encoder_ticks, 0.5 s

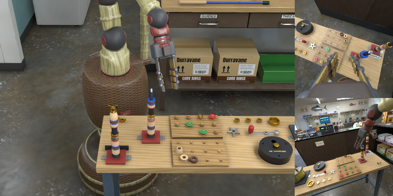R joints -10 -15 30 101 -6 38 11, 576 81 246, 44 2 -90, 5 -100 1, 43. Torso joints 52. Base. Camera 1798 -462 1153, -76 28 -59, 34 94 0
1933,1872,2386,3199,1984,2484,2168,43,52,0,0,2048

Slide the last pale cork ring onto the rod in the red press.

1852,1996,2369,3079,2004,2494,2138,43,52,0,0,2048
